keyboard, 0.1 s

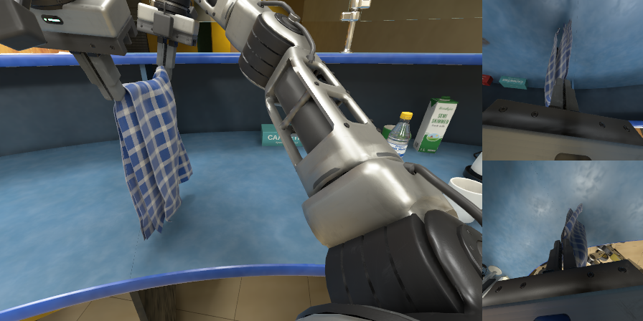R -173 52 526, -26 97 1, 97 26 -3, 5. L -184 53 323, -5 85 53, -100 -9 3, 2. Camera 408, 0 46 89, 100 0 0

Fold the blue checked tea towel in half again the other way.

R> d3 r1 s5 e2 z2 L> a1 s3 e1 j1 x2
